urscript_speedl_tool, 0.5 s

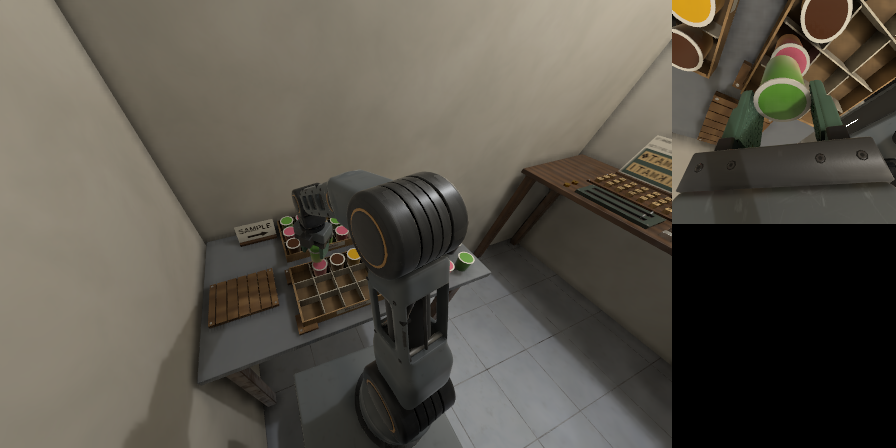R -63 527 436, 1 100 0, 90 -1 -43, 50. Camera 662, 0 70 72, 100 0 0

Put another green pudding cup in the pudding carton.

speedl(in_tool([-0.080, -0.057, 0.070, 0.00, 0.00, 0.00]), a=5)
rq_move(126)
